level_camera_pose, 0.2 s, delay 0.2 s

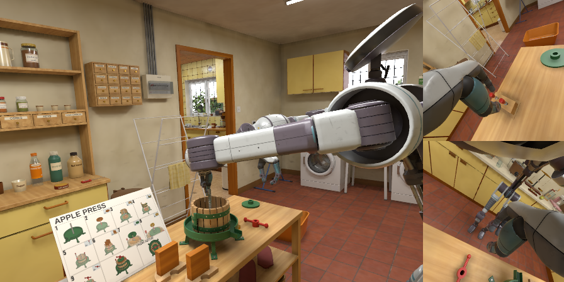R 259 370 1238, 0 100 0, 74 0 -67, 28, tips 21 34 153, 33 82 154, 9 82 154. L -48 477 1422, 0 100 1, 20 1 -98, 18, tips 21 -31 153, 23 -85 155, 9 -54 93. Camera 628, -1 14 99, 100 5 0
R565593559500600500574500433028t500500500i500500500m500500500 L488619605500600501520501402018t500500500i500500500m500500500

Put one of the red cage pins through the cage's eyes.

Ri500499500m500499500 L488622606500600501520501402015t500497500i500502500
